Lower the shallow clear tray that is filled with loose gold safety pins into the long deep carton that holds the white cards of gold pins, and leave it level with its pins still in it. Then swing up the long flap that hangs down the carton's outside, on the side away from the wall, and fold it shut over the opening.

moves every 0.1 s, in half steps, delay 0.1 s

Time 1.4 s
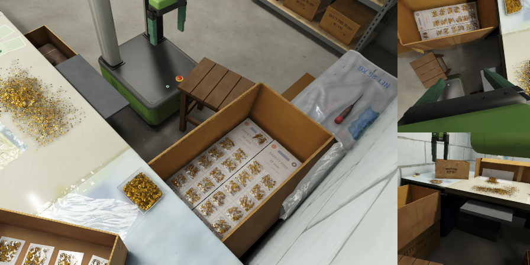C558 R484675459500600492428494431110e479609490

hold
R500502500
R500508500e500508500
R500518500e500518500
R500530500e500530500
R500542500e500542500
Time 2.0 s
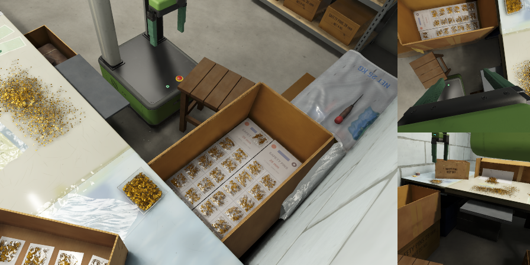C558 R484677460500600492428494431110e479609490

R500554500e500552498
R500564500e500558498
R500574500e499562496
R500578500e499564496
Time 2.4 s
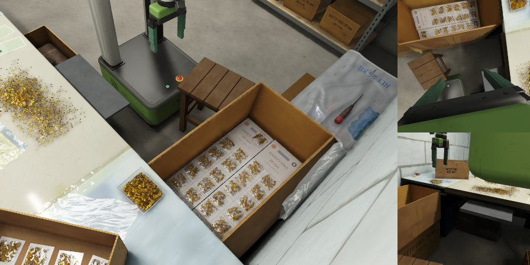C558 R484685460500600492428494431110e479616490

R500578500e499564496
R500578500e500564498
R500576500e500564498
R500578500e500564498
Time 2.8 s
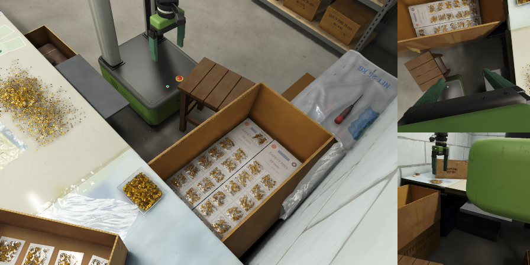C558 R484695460500600492428495431110e479626489

R500578500e500564498
R500578500e500564498
R500578500e500564498
R500578500e500564498
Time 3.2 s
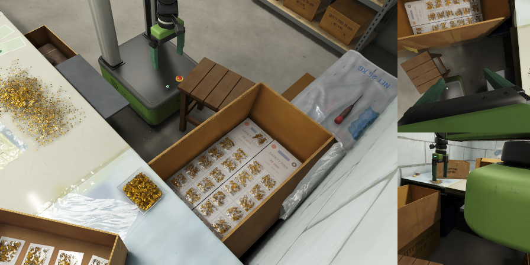C558 R484705460500600492428495431110e479636489

R500578500e500564498
R500578500e500564498
R500578500e500564498
R500578500e500564498
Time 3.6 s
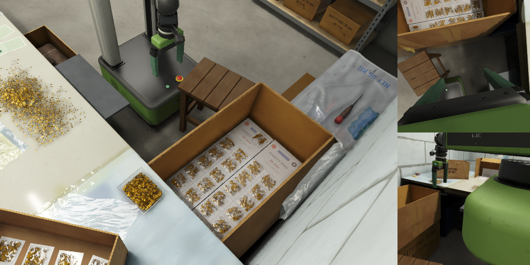C558 R484715460500600492428495431110e479646489

R500578500e500564498
R500576500e500564498
R502578500e500564498
R501576498e501564498
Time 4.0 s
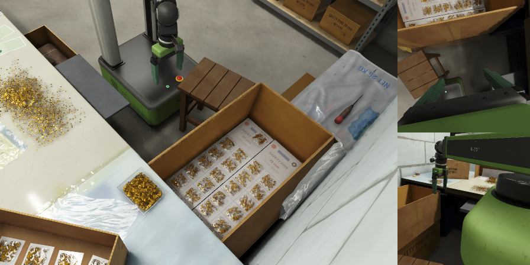C558 R483725460500600492428495431110e479656489

R501578498e501564498
R500576500e500564500
R500576500e500564500
R500574500e500564500
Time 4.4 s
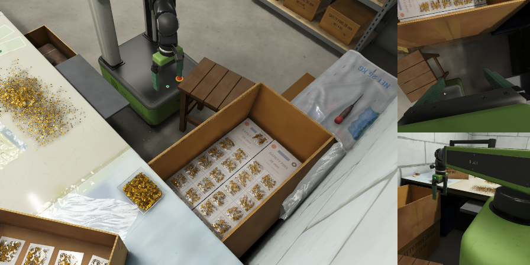C558 R484735459500600492428494431110e479666489

R500570500e500564502
R500560500e500560502
R500546500e500548502
R500530500e500530502
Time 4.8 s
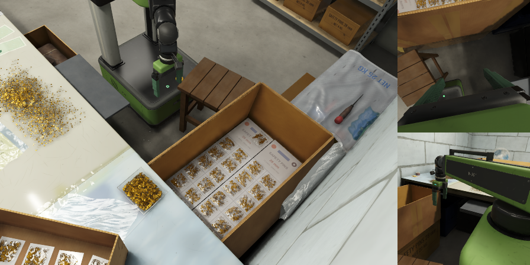C558 R484744459500600492428494431110e479676489

hold
hold
R500502500
hold
hold
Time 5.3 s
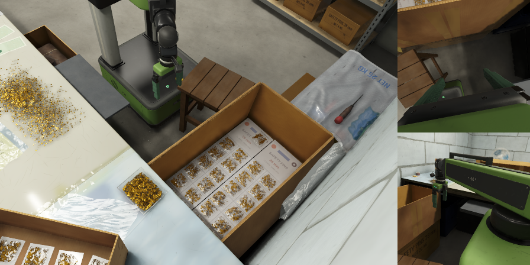C558 R484747459500600492428494431110e479680490

R508498473491488498500
R515496441482474494500
R530488397467454489500
R540478363456436488500
R548466343446426490500
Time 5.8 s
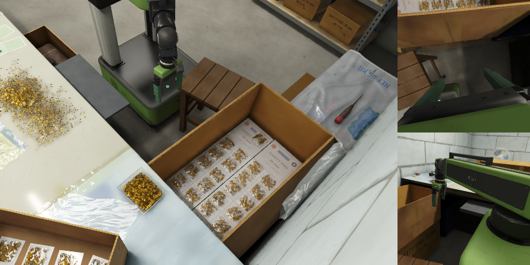C558 R485747453503599485436491424110e479680488

R550456334442420491500
R548448335439418496500
R543440340438418500500
R537436348436420507500
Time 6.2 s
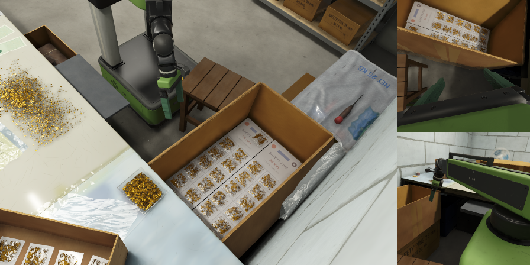C558 R493741429519591463468471410110e476680479

R533430357433422511500
R526426365430424518500
R524424371429426521500
R519424379428428525500
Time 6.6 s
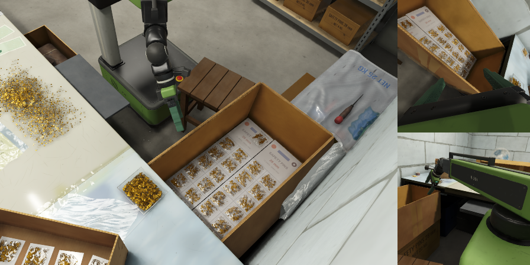C558 R498732407534577447507441419110e472680468

R512426384429430529500
R501430387430432533500
R490438387430434537500
R471448385434436542500
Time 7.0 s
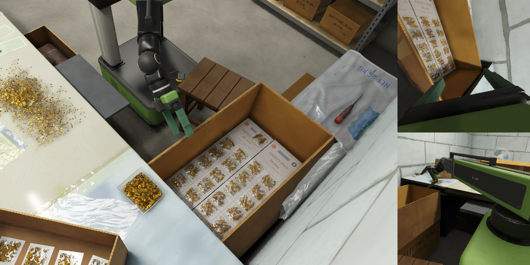C558 R500722389547562437542421454110e468680457

R456460383435436548500
R440472384438438553500
R431484389441438557500
R424498401444436560500
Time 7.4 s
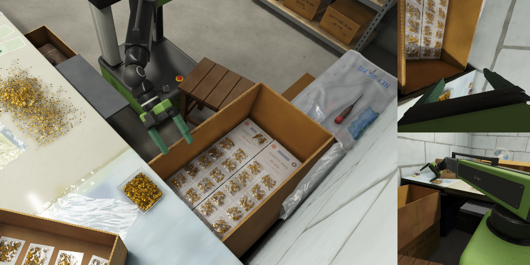C558 R495715372556552435568427500110e458680440

R418510410449436563500
R410522420451436565500
R406528429455438564500
R408530439461444560500
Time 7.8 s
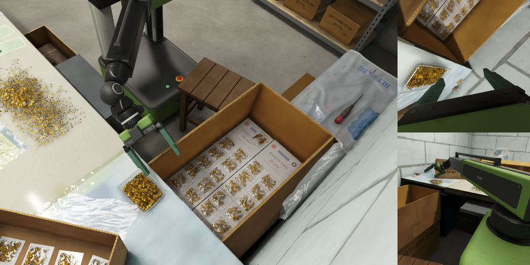C558 R483716357560553440580456542110e445680422

R416528450465450553500
R432524462473462543500
R449520473481472533500
R467512483488484521500
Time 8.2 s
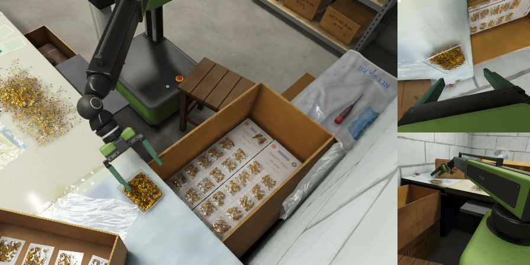C558 R470720349560559446572490569110e434680410

hold
hold
hold
hold
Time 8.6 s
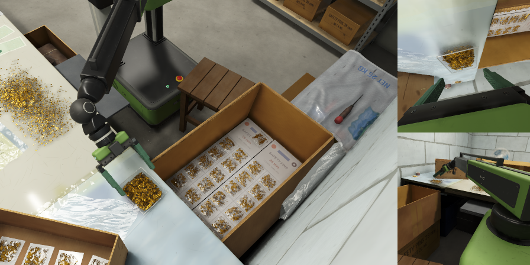C558 R466722347558561447567500574110e431680407

R500500500
R498502500
R488512509505500505500
R477524518509500510500
R467532526513500513500
R465536527514500515500
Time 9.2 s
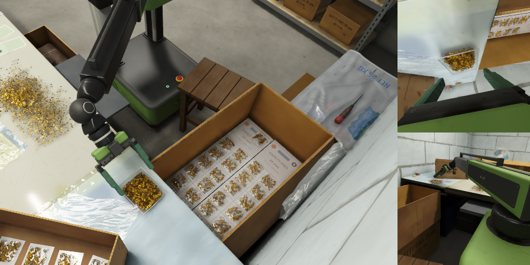C558 R465723348557563448567500574110e430680407

R473536518514500515500
R486534509514500515500
R498532500514500515500
R503530497514500515500
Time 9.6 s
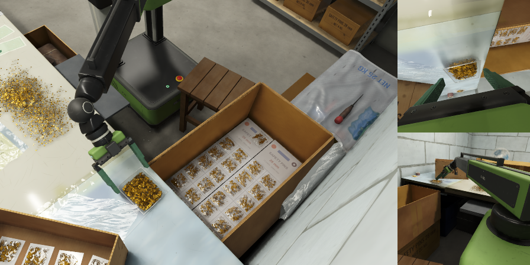C558 R461728351552571453567500574110e430680407

R507530494514500515500
R507530494514500515500
R507526494513500513500
R505522495511500512500
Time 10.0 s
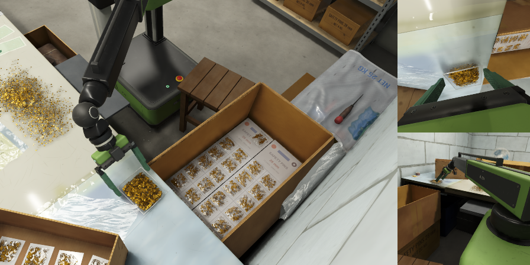C558 R461733350546578458567500574110e434680403

R503516497508500508500
R503510497506500507500
hold
hold
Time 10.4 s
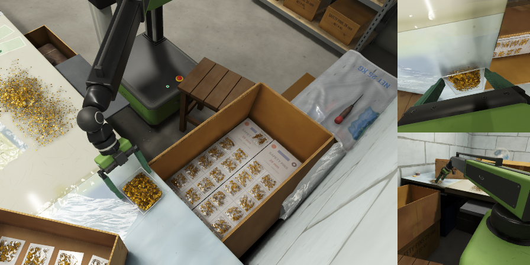C558 R462736350542582462567500574110e436680400

hold
R500500500500500500496
hold
hold
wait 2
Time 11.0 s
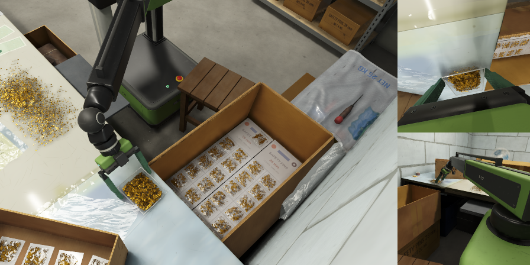C558 R462736350541583462567500574110e437680400

hold
R502500500500500500496
hold
R502500500500500500496
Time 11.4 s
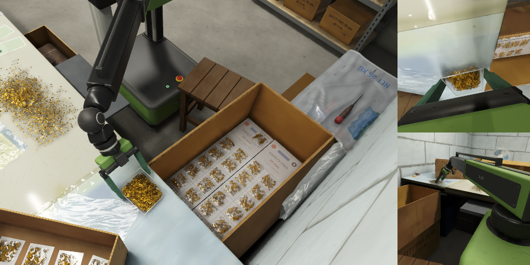C558 R462736350541583462567500574104e437680400

hold
hold
hold
R500494500497500497506
R500486500494500493500
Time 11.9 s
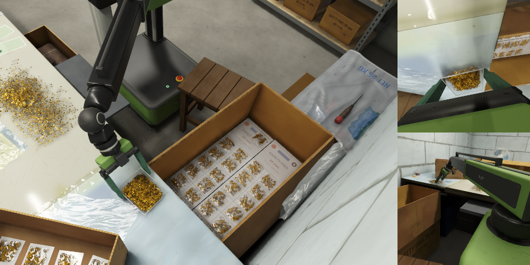C558 R462736350541583462567500574103e437680400

R500478500490500490500
R498474500489500486500
R500474500489500488500
R498478500491500490500
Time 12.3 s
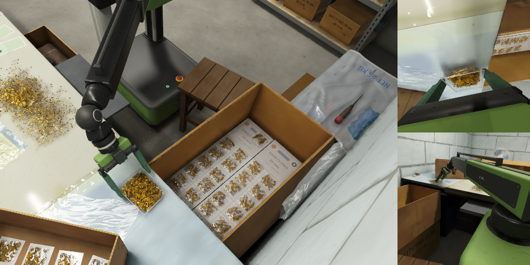C558 R462733350546579459567500574104e435680402

hold
hold
R500496500498500499500
hold
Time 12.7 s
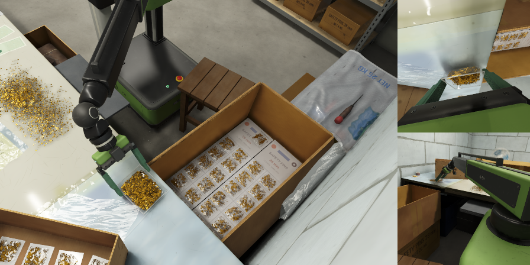C558 R462731350548576456567500574103e433680404

R500498500500500500506
hold
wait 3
R493498516
R487498534
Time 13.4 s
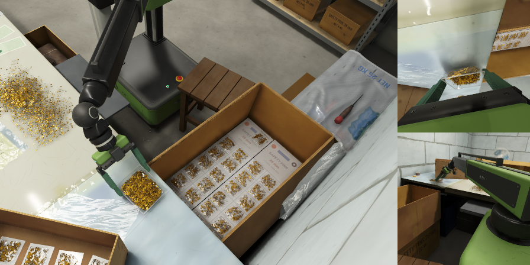C558 R462731350549576456567500574103e433680404

R480498548
R479500552
R483506543503498503500
R488510529505500505500
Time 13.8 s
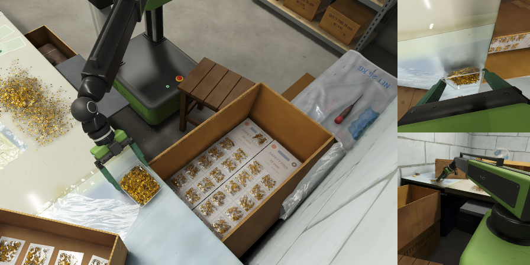C558 R460731355549575456567500574103e431680410

R493516516508500508500
R496520507510500510500
R499520502510500510500
R500520502510500510510
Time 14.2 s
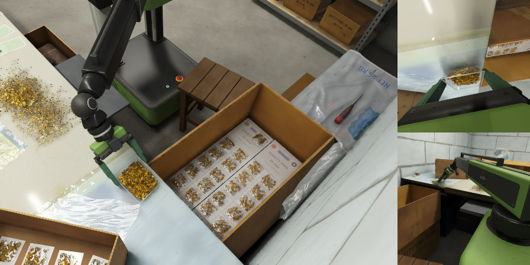C558 R458733359546578458567500574103e431680412

hold
hold
hold
hold
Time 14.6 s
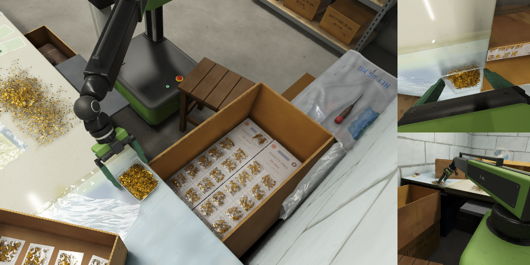C558 R458735359543582461567500574110e433680410

hold
hold
R500496500
R500484500e500484500
R500472500e500472500
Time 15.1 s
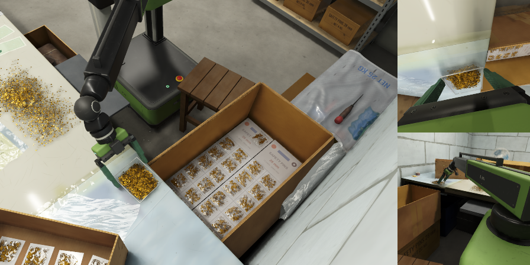C558 R458735359543582462567500574110e433680410

R500466500e500464500
R500472500e500472500
hold
hold
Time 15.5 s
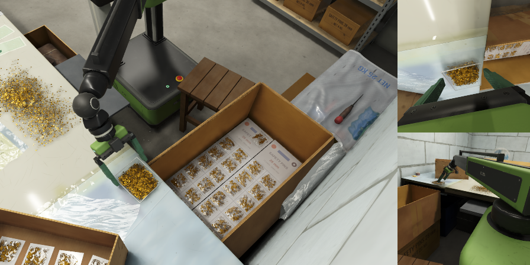C558 R458731359543582462567500574110e433676410

hold
hold
R501508498503500505500
R501514496507500511500
R503522495511500514500
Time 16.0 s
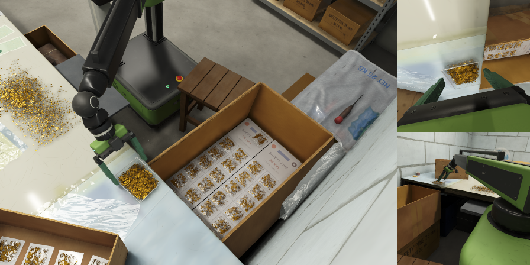C558 R458730359542582462567500574110e433675409

R501524498514500515500
R500524498514500515500
R500520500511500514500
R502516500511500512500
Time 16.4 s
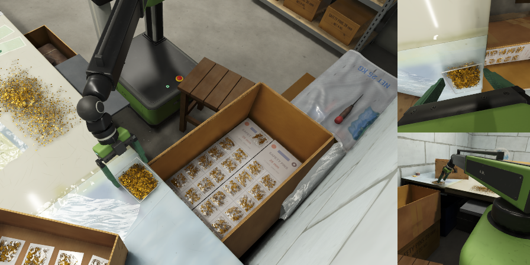C558 R458734359536587467567500574110e437675406

R502512500
R500508500505500505500
R500504500503500503500
hold
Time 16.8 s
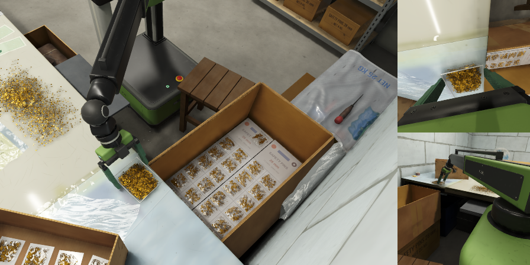C558 R459736358532590471567500574110e440675403

R500500500500500502495
R500500500500500500500
hold
R500500500500500500495
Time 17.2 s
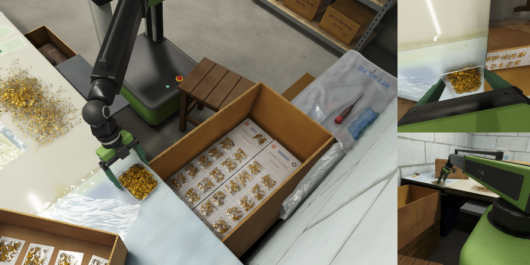C558 R459736359531591471567500574105e440675403

hold
hold
hold
R500500500500500500495
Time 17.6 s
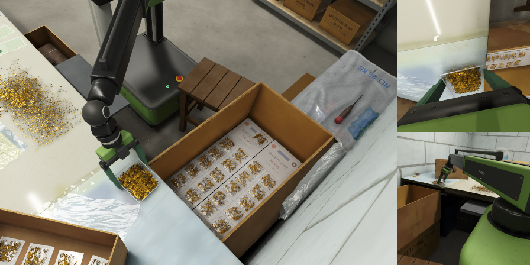C558 R459736359531591471567500574103e440675403

hold
hold
R500494500497500497500
R500490500494500493500
R500484500490500490500
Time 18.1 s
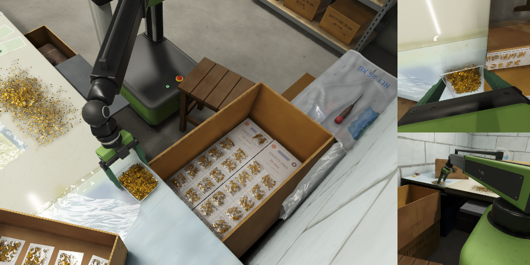C558 R459736358532590471567500574103e440675403

R500480500489500488500
R500480500489500488500
R500482500489500488500
R500486500
